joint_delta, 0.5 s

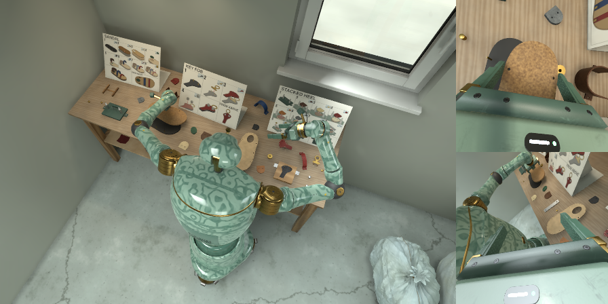R joints 77 56 -30 116 -83 96 -28, 411 -159 404, -2 85 -52, 88 -23 -41, 110. L joints 68 63 -68 72 74 -99 -52, 521 620 59, 4 57 -82, 100 -10 -2, 105. Torso joints 265. Base. Camera -377 -246 1589, 44 19 -88, 38 -93 -1

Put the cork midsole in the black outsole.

R500500499499499500499500 L444592499583508552507490 B500500500
